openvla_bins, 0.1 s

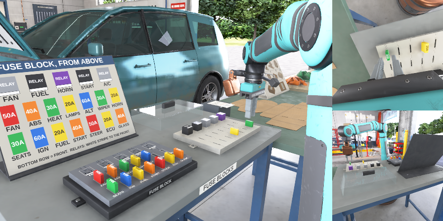R 317 12 984, -1 96 28, -68 20 -71, 24. Camera 354, 1 -96 -28

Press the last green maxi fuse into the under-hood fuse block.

128 135 130 128 128 128 55
